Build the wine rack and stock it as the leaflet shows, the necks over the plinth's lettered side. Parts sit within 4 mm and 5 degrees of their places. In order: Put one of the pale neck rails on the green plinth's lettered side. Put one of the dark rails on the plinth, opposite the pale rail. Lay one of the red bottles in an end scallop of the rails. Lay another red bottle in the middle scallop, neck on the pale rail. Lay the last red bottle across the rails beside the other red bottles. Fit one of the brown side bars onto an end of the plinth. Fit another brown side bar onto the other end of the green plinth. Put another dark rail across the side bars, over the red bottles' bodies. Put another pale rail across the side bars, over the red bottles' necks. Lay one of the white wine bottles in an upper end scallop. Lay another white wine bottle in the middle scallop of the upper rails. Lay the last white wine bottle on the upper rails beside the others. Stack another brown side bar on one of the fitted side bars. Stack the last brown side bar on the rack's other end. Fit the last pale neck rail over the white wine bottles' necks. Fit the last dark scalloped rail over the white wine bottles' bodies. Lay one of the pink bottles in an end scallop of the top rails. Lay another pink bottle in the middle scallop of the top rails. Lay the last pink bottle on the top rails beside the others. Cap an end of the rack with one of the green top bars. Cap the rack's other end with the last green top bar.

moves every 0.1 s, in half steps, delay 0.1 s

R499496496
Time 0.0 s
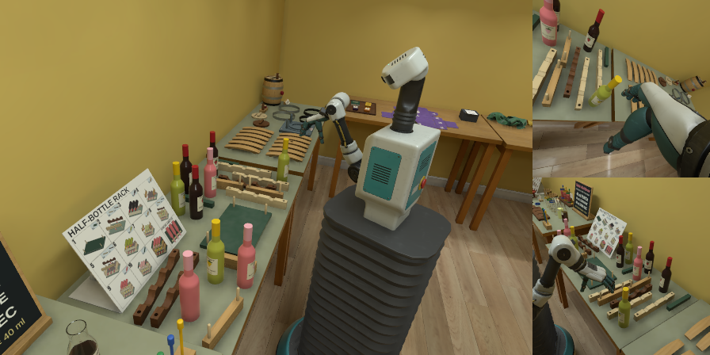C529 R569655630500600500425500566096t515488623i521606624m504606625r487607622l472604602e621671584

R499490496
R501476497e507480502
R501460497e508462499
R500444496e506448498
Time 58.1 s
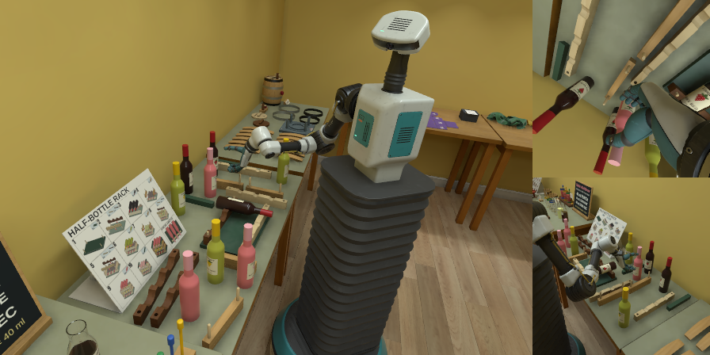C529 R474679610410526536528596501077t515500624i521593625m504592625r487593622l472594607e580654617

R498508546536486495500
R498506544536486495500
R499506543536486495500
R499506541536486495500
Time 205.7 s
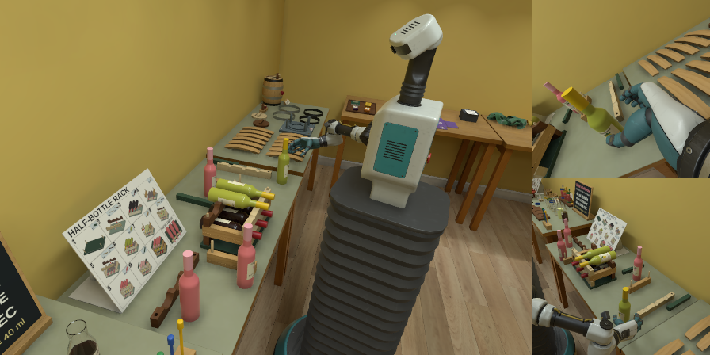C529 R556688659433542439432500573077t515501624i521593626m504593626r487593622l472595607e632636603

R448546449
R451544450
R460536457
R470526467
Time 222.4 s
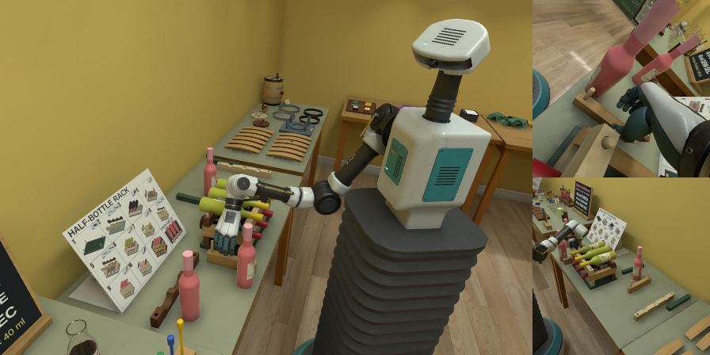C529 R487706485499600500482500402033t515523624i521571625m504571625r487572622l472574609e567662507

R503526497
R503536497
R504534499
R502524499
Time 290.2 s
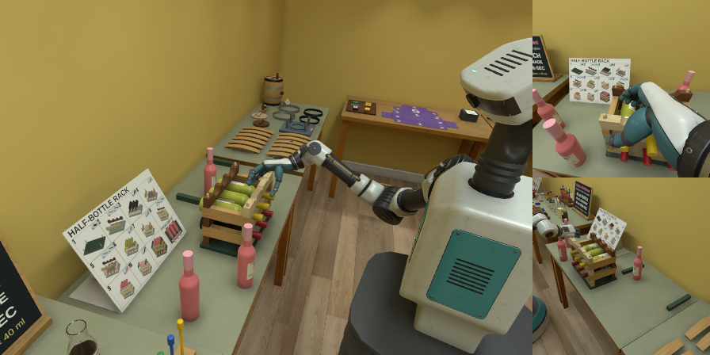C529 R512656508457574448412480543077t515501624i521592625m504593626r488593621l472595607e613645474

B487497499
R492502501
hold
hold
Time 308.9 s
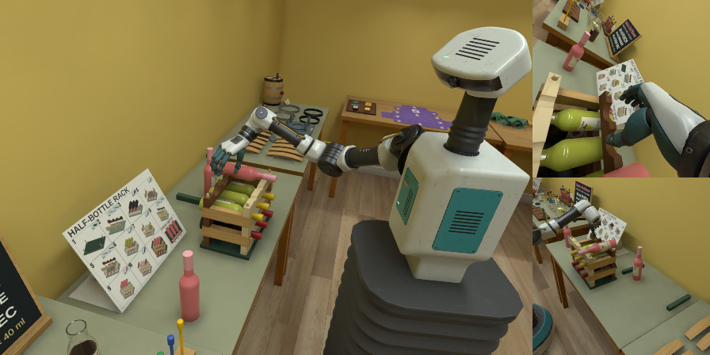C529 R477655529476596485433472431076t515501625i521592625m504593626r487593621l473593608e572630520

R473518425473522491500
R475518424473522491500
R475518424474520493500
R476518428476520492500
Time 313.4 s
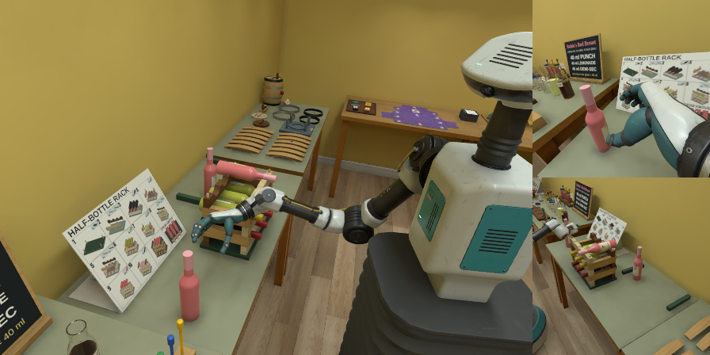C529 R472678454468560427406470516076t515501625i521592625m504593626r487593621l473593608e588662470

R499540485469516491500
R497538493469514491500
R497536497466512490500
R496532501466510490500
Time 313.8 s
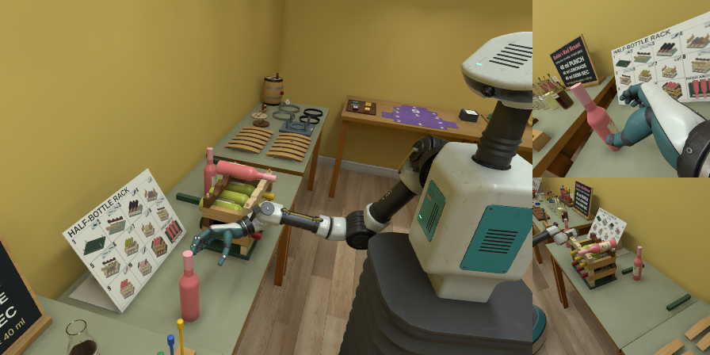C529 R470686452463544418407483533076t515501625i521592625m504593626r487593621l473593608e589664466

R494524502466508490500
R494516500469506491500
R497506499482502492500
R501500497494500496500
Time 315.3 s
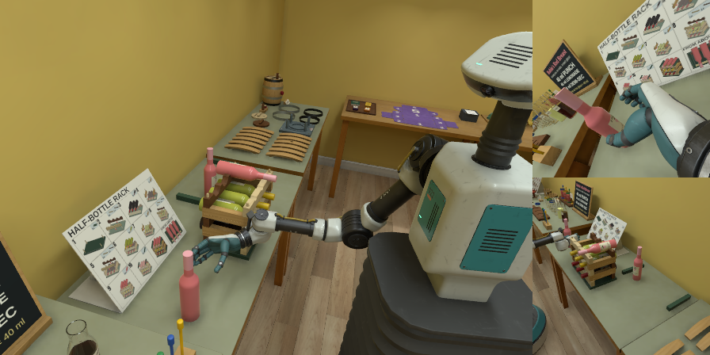C529 R468694448462526411408500539076t515501625i521592625m504593626r487593621l473593608e586663465

R474532433
R477526445
R483520457
R489514470
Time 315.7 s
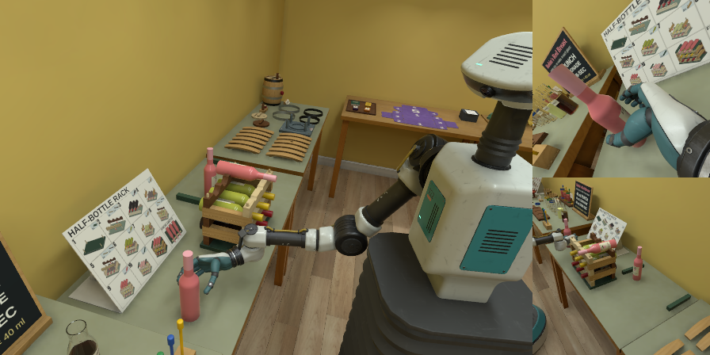C529 R462701435462526411408499539076t515501625i521592625m504593626r487593621l473593608e578662456

R494508479
R497502486
R500498494
hold
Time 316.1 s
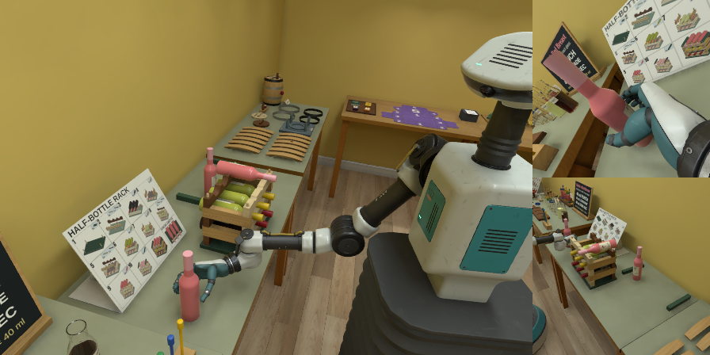C529 R460703431462526411408499539076t515501625i521592625m504593626r487593621l473593608e575660453

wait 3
R502496499
hold
R502496499
hold
hold
Rt500504500i500495500m500496500r500495500l500495501
hold
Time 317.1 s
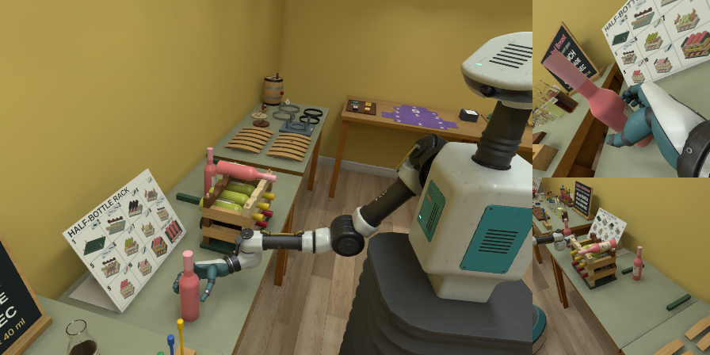C529 R461703431462526411408500539076t515501625i521592625m504593626r487593621l473593608e575660453

Rt500504500m500496500r500495500l500495501
Rt500504500i500495500m500495500r500495500l499499499
Rt500504500i500495500m500495500r500495500l499501499
Rt500504500i500495500m500495500r500495500l499503498
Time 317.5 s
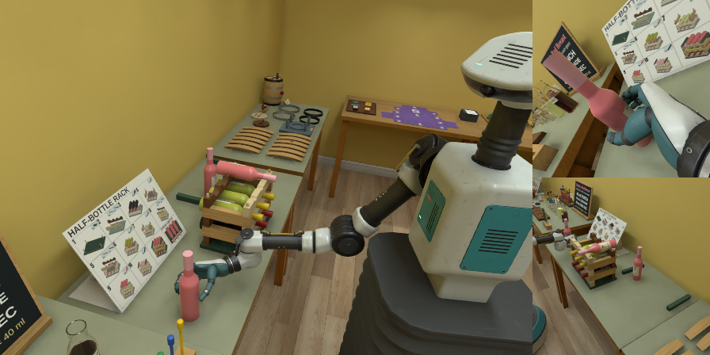C529 R461703431462526411408500539065t515506625i521586625m504587626r488586621l474583611e575660453

Rt500504500i500495500m500495500r500495500
Rt500504500i500495500m500495500r500495500l499504498
Rt500504500i500495500m500495500r500495500l499508498
Rt500504500i500501500m500494500r500495500
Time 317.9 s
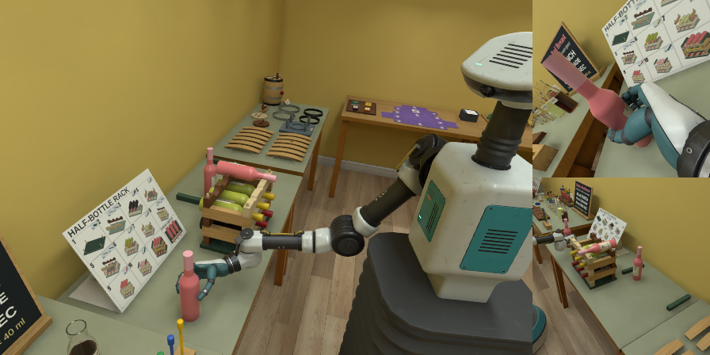C529 R460703431462526411408499539055t515511625i521581626m504581626r488580621l474583611e575660453

Rt500506499i500497499m500498499r500499500
Rt501520497i500491498m500496498r500498500
Rt502533493i499484497m500493497r500496500l500499500
Rt502535492i499483498m500491498
Rt502536491i499481497m500489498r500495499
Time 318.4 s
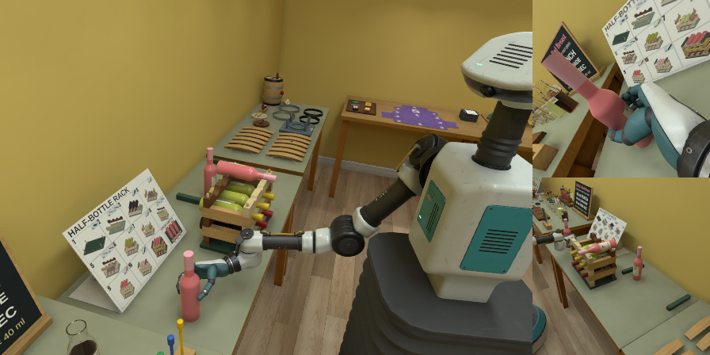C529 R461703431462526411408499539052t515512624i521579625m504580625r487579622l473590609e575660453

Ri500481497l500498501
hold
R502494499
R502488499l500501500
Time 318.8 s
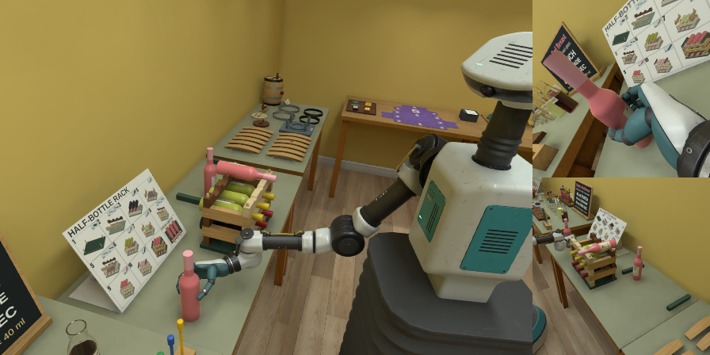C529 R461703431462526411408499539051t515513624i521579625m504579625r487579621l472588610e575660453

R499478498
R499466498
R501454497
R503450497
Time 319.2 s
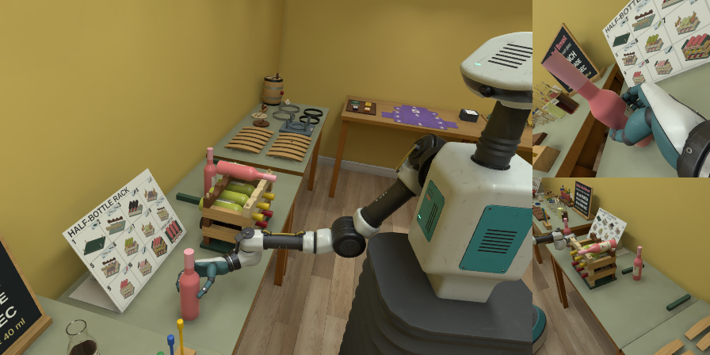C529 R460700432462526411408500539051t513513624i521579625m504580625r487579621l473587610e576661453

R503454497
R501464497
R502478499t505535492
hold
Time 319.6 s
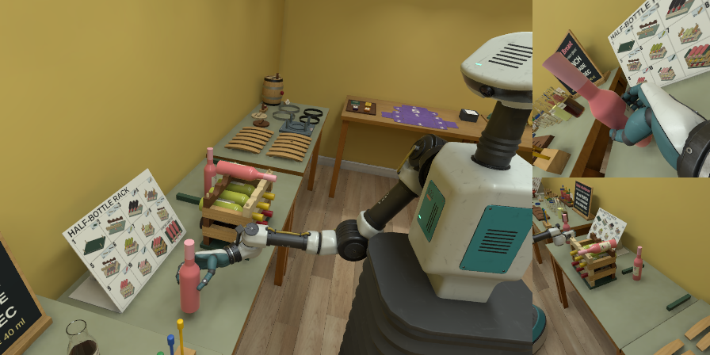C529 R461692431462526411408500539051t513513624i521579625m504580625r487579621l473587610e579663451

hold
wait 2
R501494497
R500494496
hold
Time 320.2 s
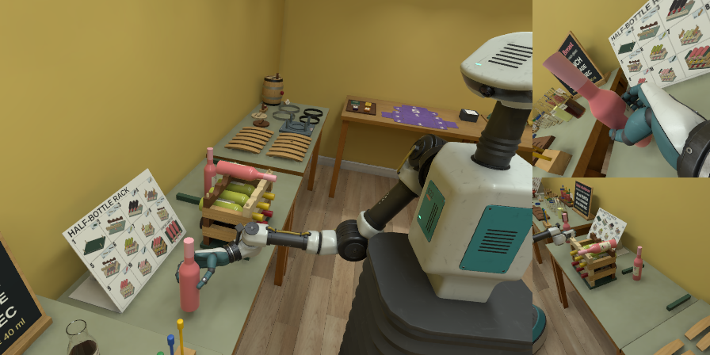C529 R461692432462526411408500539051t514513624i521579625m504580625r487579621l473587610e580663451

hold
hold
R508474505511492506500t506535491
R514454514524484512500
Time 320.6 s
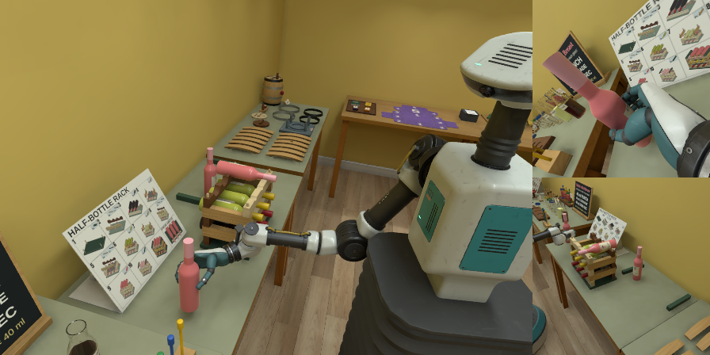C529 R461691431462526411408499539051t514513624i521579625m504580625r487579621l473587610e579663451

R515444518530480516500
R515446518530480516500
R515444518530480516500
R517444517530480516500
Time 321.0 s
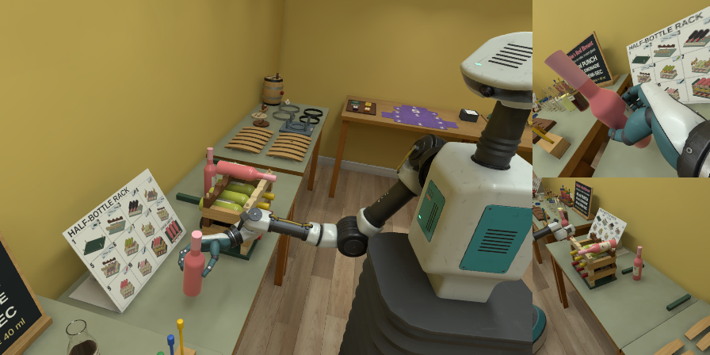C529 R463683435470539413405484526051t516513624i521579625m504579625r487579621l473587610e580663456

R517444515530482516500
R517444515529482515500
R518444514529480515500
R521444516529480515500t502535491
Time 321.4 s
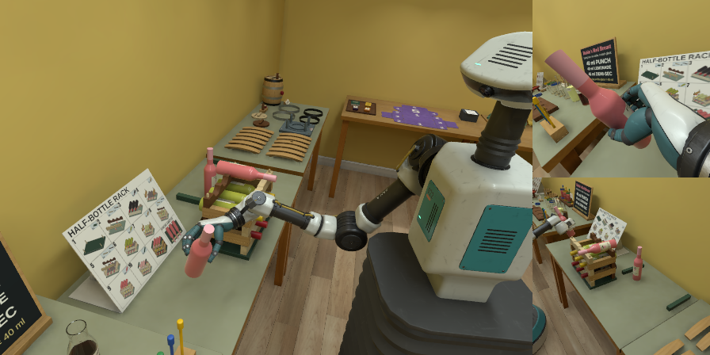C529 R467672439477557421405468504051t516513624i521579625m504579625r487578621l473587610e580662461

R521444516529482515500
R518442514530482516500
R518442514530480516500
R518444514531480514500
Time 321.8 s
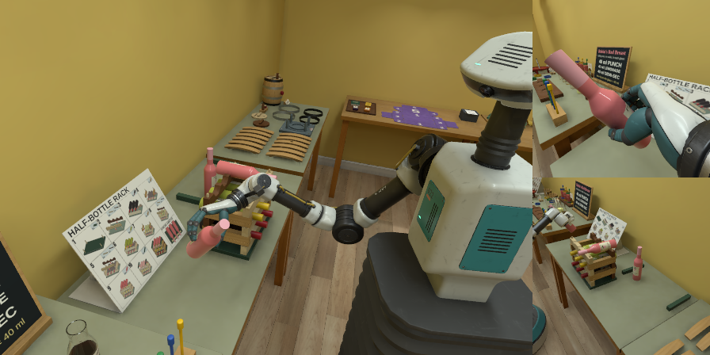C529 R471661443480571432411458483051t516513624i521579625m504579625r487578621l473587610e578659466

R520446514531482514500
R520448512528484513500
R513464506516490509500
R504482500506496504500
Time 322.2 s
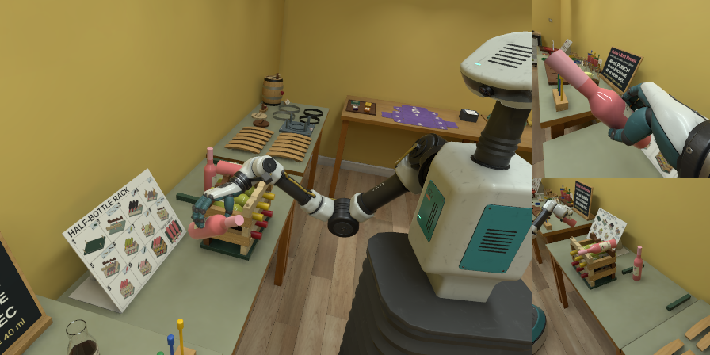C529 R474653447480581445417456465051t516513624i521579625m504579625r487578621l473587610e576656470

hold
hold
hold
R504492499 B503494500
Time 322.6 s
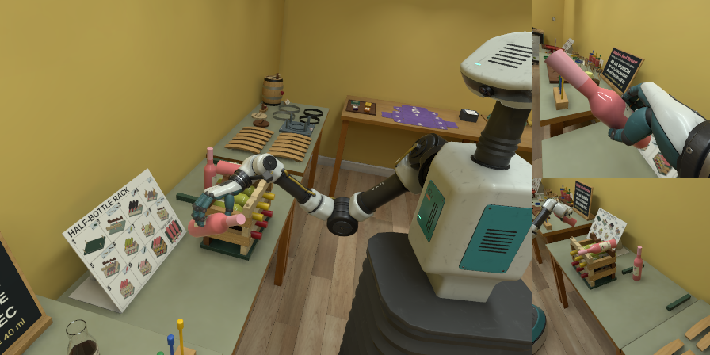C529 R474652447480582446419455462051t516513624i521579625m504579625r487578621l473587610e575656471

B508484500
Rt501536491r501495500 B515473500
B521463500
B525454500
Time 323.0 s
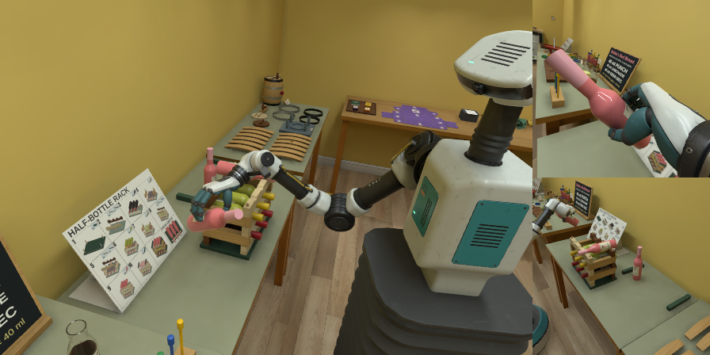C529 R472651454479582447419455462051t516513624i521579625m504579625r487578622l473587610e572656477

B528447500
B530445500
B531444500
B530445500
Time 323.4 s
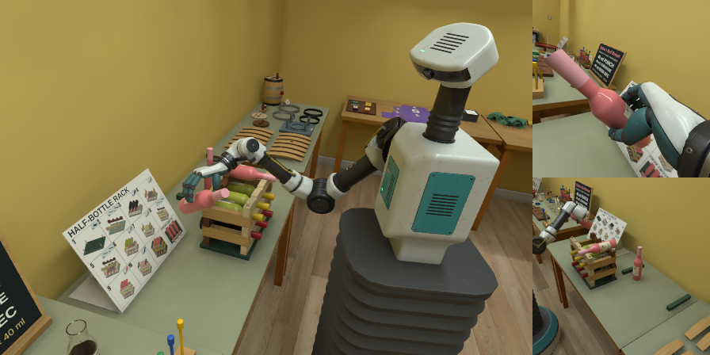C529 R460652480480582446419455463051t515513624i521579625m504579625r488578622l473587610e562656500

R505490490 B528448501
B524455501
B519464500
B515472500
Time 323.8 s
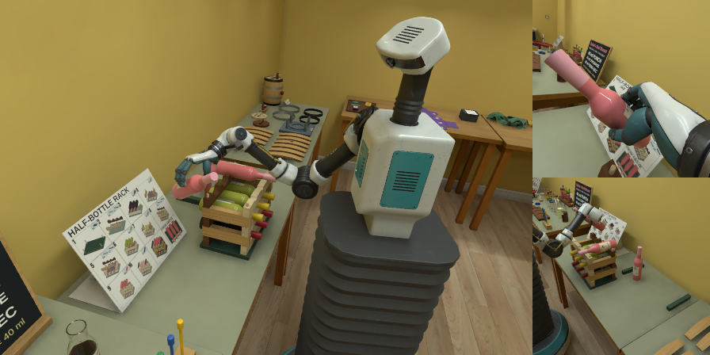C529 R450652501480582446419455462051t515513624i521578625m504579625r488578622l473588610e552656522

B509483500
hold
hold
hold
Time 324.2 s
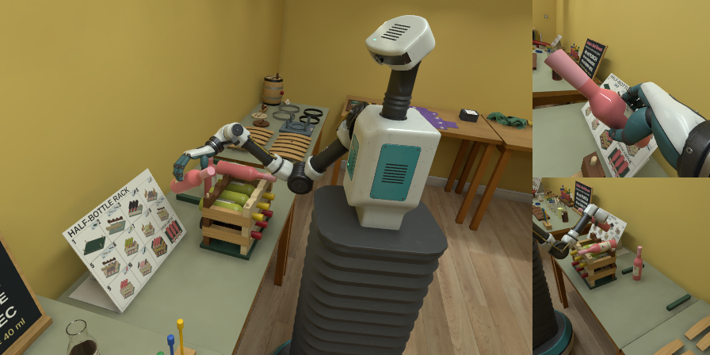C529 R448652507480582446419455462051t515513624i521578625m504579625r488578622l473588610e548656530

hold
hold
hold
hold
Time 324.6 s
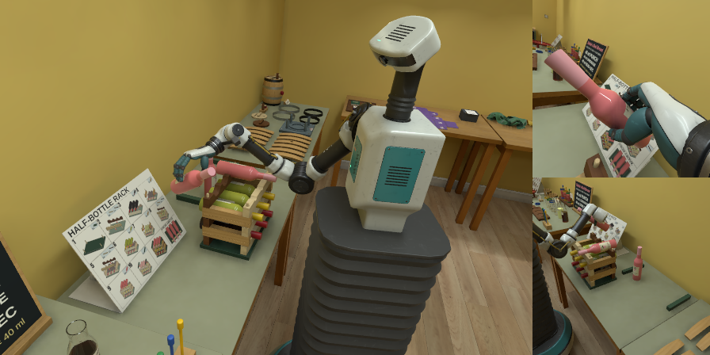C529 R448652507480582446419455462051t515513624i521578625m504579625r488578622l473588610e548656530

hold
hold
hold
R523494515512492504500
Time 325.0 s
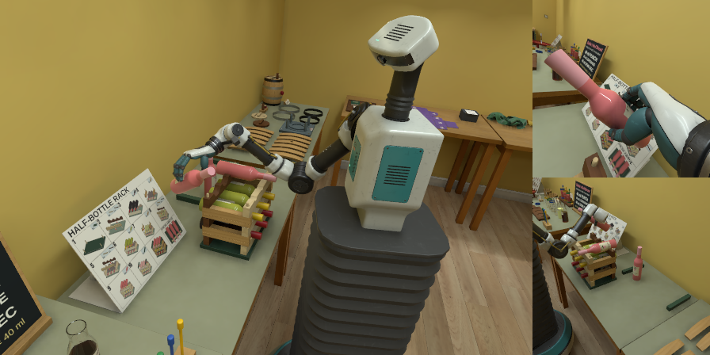C529 R448652507480582446419455462051t515513624i521578625m504579625r488578622l473588610e548656531

R542496531524484508500
R552496540530480510500
R553494537527480509500
R553496537529480508500
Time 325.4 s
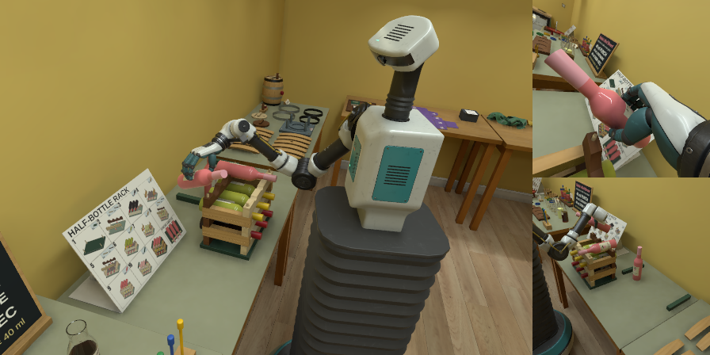C529 R456653514480589458426458447051t515513624i521579625m504579625r488578622l473588610e552655537

R550494536529480508500
R550496534529478508500
R550494534528478506500t500536491m501490498r501494499
R550496534528478506500
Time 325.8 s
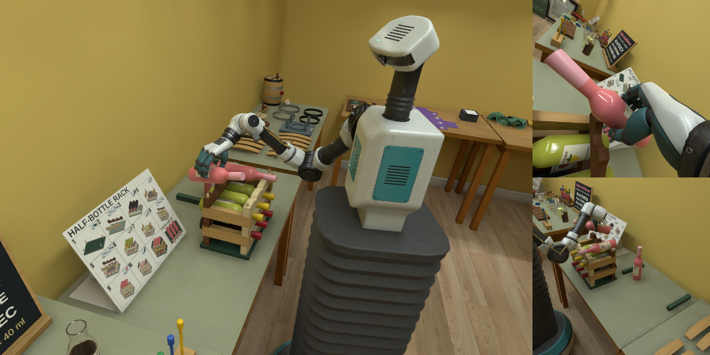C529 R466653523480594474438467428051t515513624i521579625m504579625r488578622l473588610e559652548

R548496535528480506500
R547498533528480506500
R546498530528478506500
R543500528528478506500
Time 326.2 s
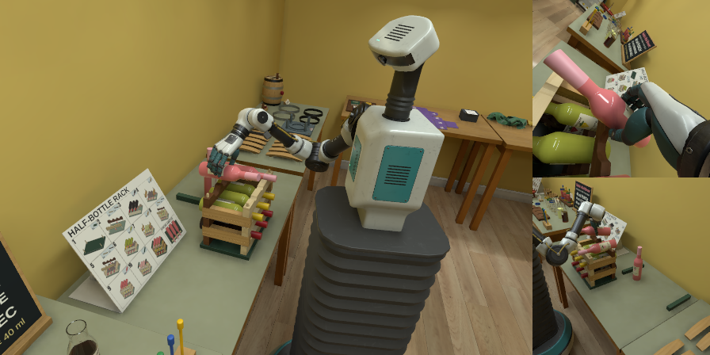C529 R476654531478597491452481415051t515513624i521579625m505579626r488578622l473588610e566647558

R539502528526478507500
R534510521526476507500
R527516513524476506500
R515510505514486503500
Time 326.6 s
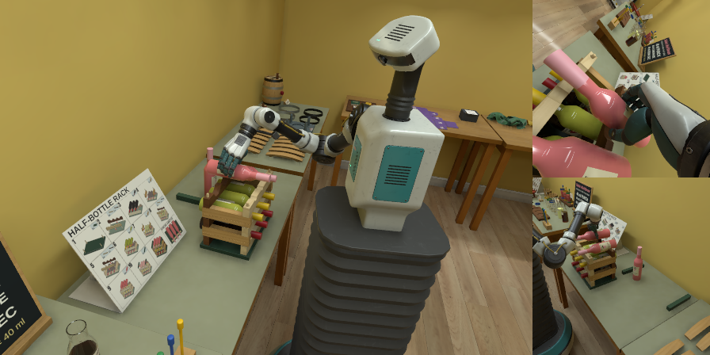C529 R483657537473596506468496405051t515513624i521579625m505579626r488578622l473588610e573642566

R504500500505496502500
hold
R501492497500500500500
hold
R501494497
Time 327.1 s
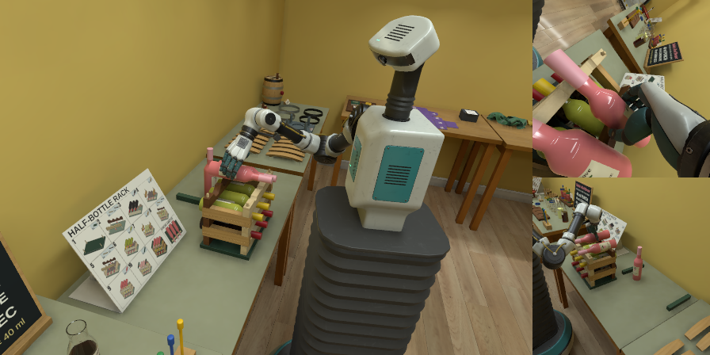C529 R484659538471595508472500404051t515513624i521579625m505579626r488578622l473588610e575642566

R499504498
R499514498501502502500
R501520497
R500520496
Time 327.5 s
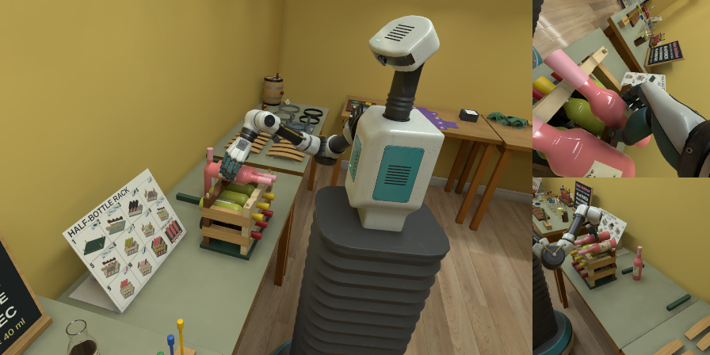C529 R484661539471595509471500404051t515513624i521579625m505579626r488578622l473588610e575643565

R500516496
R501512497
R503508497
R503504497
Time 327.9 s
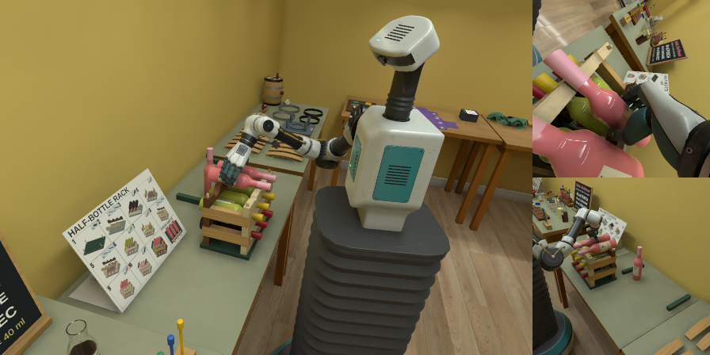C529 R484666539471595509471500404051t515513624i521579625m505579626r488578622l473588610e576646563

hold
R501496497
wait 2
R501498497t501527495i499486498m500493499r500496499
Rt500509499i500495499m500497499r500499500
Rt500499500i500501500m500501500r500501500
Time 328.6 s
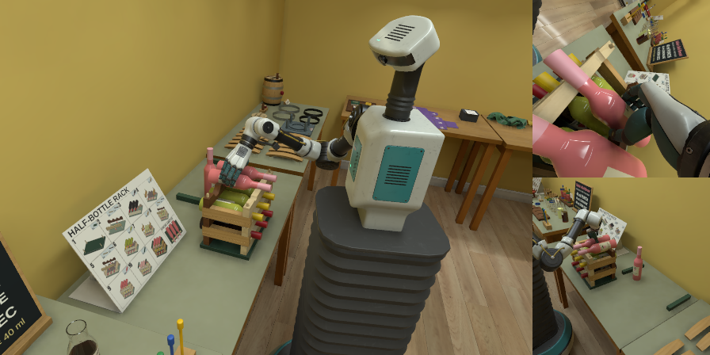C529 R484667539471595509471500404051t515513624i521579625m505579626r488579622l473588610e577646562

Rt500497500i500503500m500503500r500503500l500503499
Rt500496500i500505500m500505500r500505500l500505498
Rt500491500i500510500m500510500r500510500l500508497
Rt500494500i500506500m499506500r500507500l500506498
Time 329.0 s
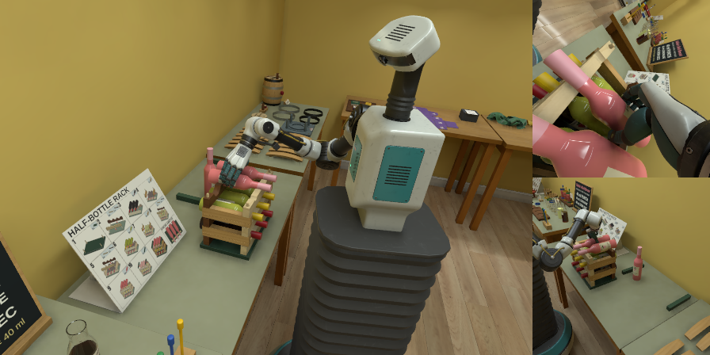C529 R484667539471595509471500404060t515508624i521583625m505583626r488583622l473589609e577646562

Rt500498500l499502499
R499492498l500497501
R499468498
R501442497l500498501
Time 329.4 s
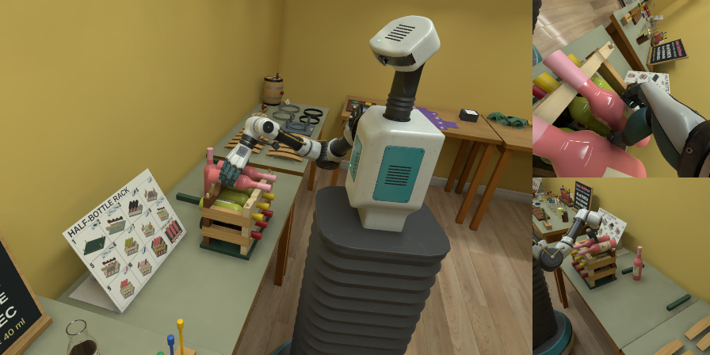C529 R484666539471595509471500404068t515505625i521588625m504589626r488588622l473592608e577646562

R501438497495504498500
R498448501490510495500t500501500
R493466505484518491500
R488476509479524489500t500495500i500505500m500504500r500505500l500504498
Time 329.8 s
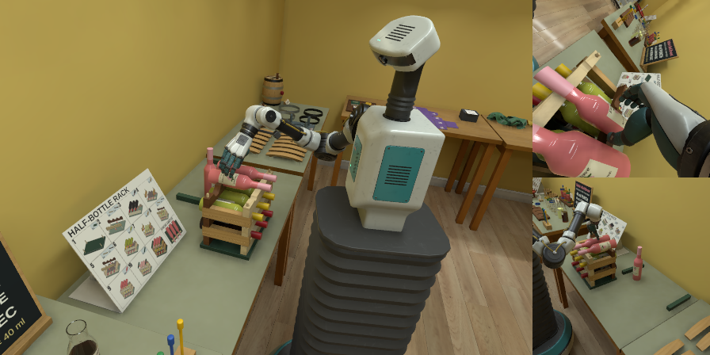C529 R484655539473596506466496406068t515505625i521588625m504588626r488588622l472590609e575639568

R484484515476528488500
R481484518476528488500
R480484521477528490500
R479486523477528490500
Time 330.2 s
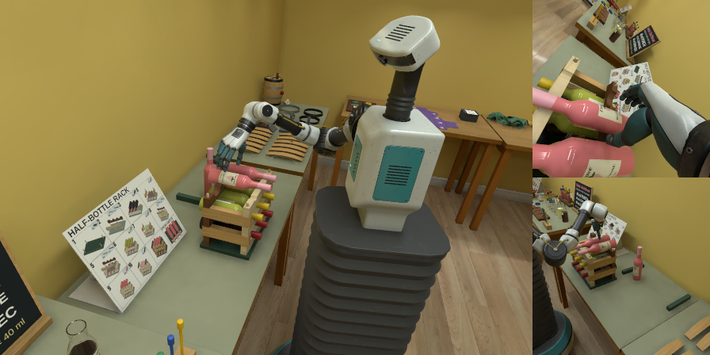C529 R481652542482598493447484416077t515501625i522593625m504592626r488593622l473591608e574635571

R480488525477528490500
R478488528475528490500
R479488529476526492500
R480490531477526492500
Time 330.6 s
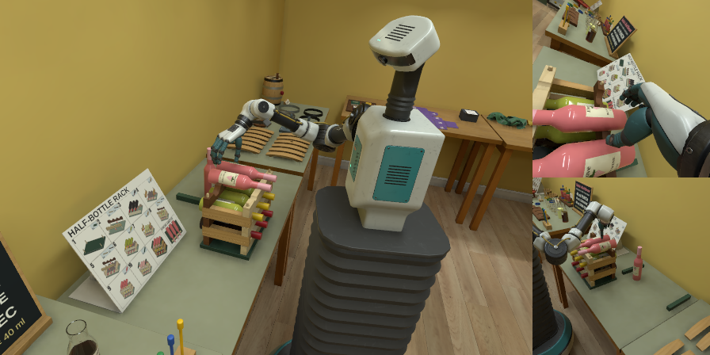C529 R476650548487597478430475433077t515500625i522593625m504592626r488593622l473591608e574632573

R482492531477528490500
R482492531475528490500
R482494532476528492500
R482496532476528492500
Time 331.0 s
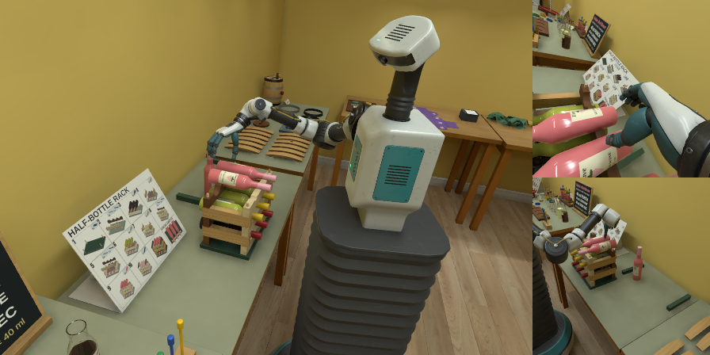C529 R472649554488592463417470453077t515500625i522593625m504592626r488593622l473591608e574630574

R482498532474528493500
R484500532476526494500
R492500518486516497500
R498498505
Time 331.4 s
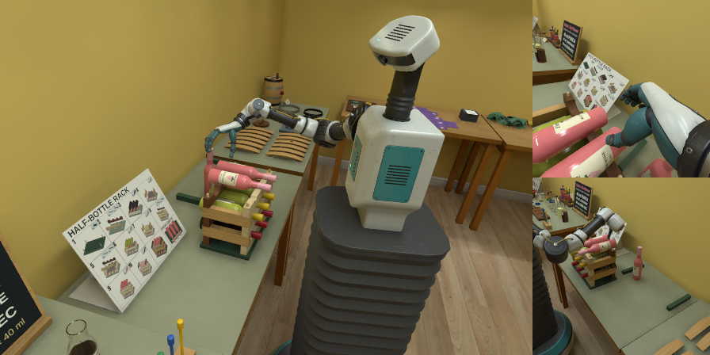C529 R468649561484585450408469476077t515500625i522593625m504592626r488593622l473591608e575628575

hold
hold
hold
B499496500
B498490500
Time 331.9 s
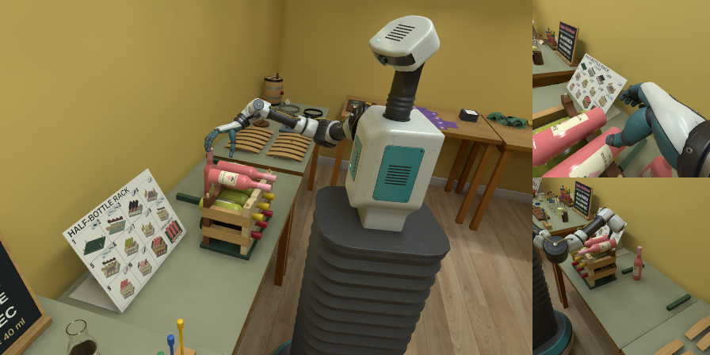C529 R468649561483585450408468477077t515500625i522593625m504592626r488593622l473591608e575628575

B497483500
R503498503 B495476500
B493470500
B493466500
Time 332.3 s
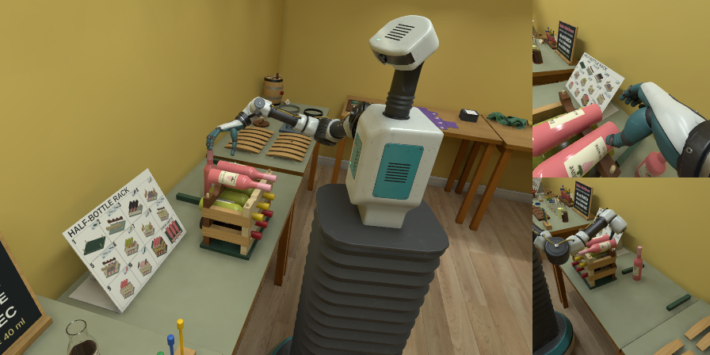C529 R470649567484585450408469477077t515500625i522593625m504592626r488593622l473591608e577628582

B492462500
B491460500
B491460500
B492459500
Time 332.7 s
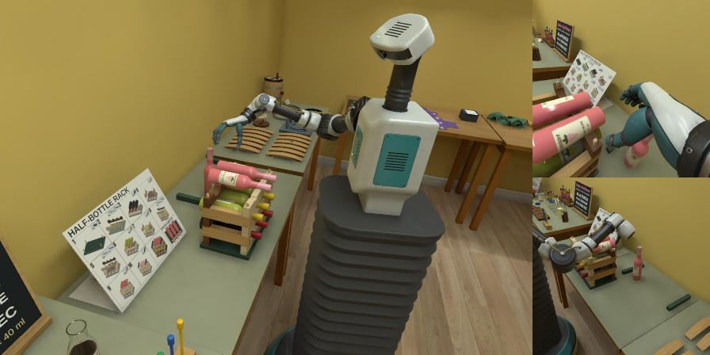C529 R474649583484585450408468477077t515500625i522593625m504592626r488593622l473591608e581628597

B492460500
B492464501
B493468501
B494473500
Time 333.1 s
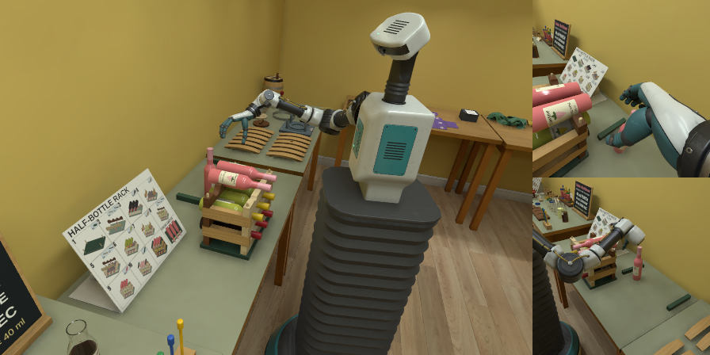C529 R479649600484585450408468477077t515500625i522593625m504592626r488593622l473591608e586628613

B495479499
B497485500
B499492500
hold
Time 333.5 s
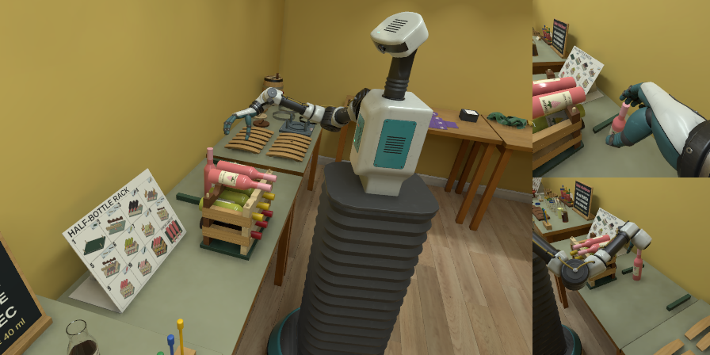C529 R482649609483585450408468476077t515500625i522593625m504592626r488593622l473591608e589628623

hold
hold
hold
hold
